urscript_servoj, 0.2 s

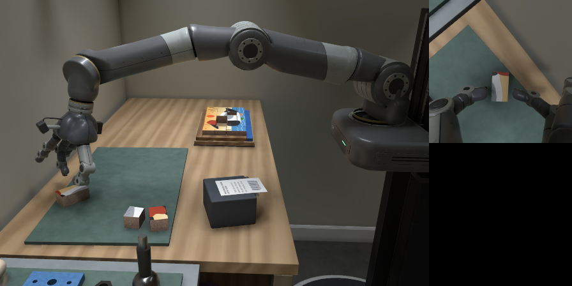R joints -12 70 -7 35 -6 75 26, 872 177 74, 20 16 -97, 74 -68 4, 45, tips 0 -36 158, 30 124 157, 0 33 160, -30 124 157. Torso joints 765. Base. Camera 457 1046 527, 5 -93 -37, -100 -5 0
servoj([-0.2094, 1.2142, -0.1228, 0.6057, -0.0967, 1.3007, 0.4587])
rq_move(179)
set_thumb([0.000, -0.036, 0.158])
set_index([0.030, 0.124, 0.157])
set_middle([0.000, 0.033, 0.160])
set_ring([-0.030, 0.124, 0.157])
set_torso([0.765])
set_base([0.000, 0.000, 0.0000])

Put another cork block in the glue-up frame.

servoj([-0.2075, 1.2156, -0.1198, 0.6044, -0.0906, 1.2929, 0.4640])
set_ring([-0.030, 0.124, 0.158])
